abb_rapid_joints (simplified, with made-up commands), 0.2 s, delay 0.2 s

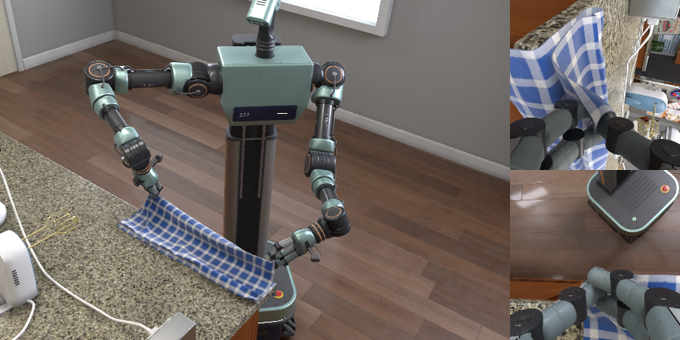R joints -19 97 116 105 -86 -24, 301 -410 990, -38 15 -91, 64 75 -14, 0, tips 0 -4 145, 12 3 147, -12 8 147. L joints 35 -11 61 57 -75 109, 647 -71 972, 23 -90 -36, 18 -33 93, 0, tips 0 6 146, 12 -5 149, -12 2 146. Torso joints 739. Camera 1742 -362 2061, -81 17 -56, 17 98 6
T_ROB_R: MoveAbsJ [-18.7,96.6,116.4,105.2,-86.4,-23.5], v10, fine, tool0;
T_ROB_R: g_MoveTo 0.0;
T_ROB_R: Set_thumb [0.0,-3.9,145.3];
T_ROB_R: Set_index [11.5,2.5,146.6];
T_ROB_R: Set_middle [-11.5,7.6,147.4];
T_ROB_L: MoveAbsJ [35.2,-11.0,61.4,56.7,-74.6,109.5], v10, fine, tool0;
T_ROB_L: g_MoveTo 0.0;
T_ROB_L: Set_thumb [0.0,6.3,145.9];
T_ROB_L: Set_index [11.5,-5.2,148.5];
T_ROB_L: Set_middle [-11.5,1.8,145.9];
Set_torso [738.7];

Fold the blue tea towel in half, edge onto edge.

T_ROB_R: MoveAbsJ [-20.0,97.0,116.8,105.0,-84.9,-23.3], v30, fine, tool0;
T_ROB_R: g_MoveTo 0.1;
T_ROB_R: Set_thumb [0.0,1.8,143.2];
T_ROB_R: Set_index [11.5,-2.3,144.3];
T_ROB_R: Set_middle [-11.5,0.5,144.4];
T_ROB_L: MoveAbsJ [35.1,-10.8,61.4,56.9,-74.6,109.2], v10, fine, tool0;
T_ROB_L: g_MoveTo 0.3;
T_ROB_L: Set_thumb [0.0,-6.8,139.5];
T_ROB_L: Set_index [11.5,9.9,142.4];
T_ROB_L: Set_middle [-11.5,8.9,142.3];
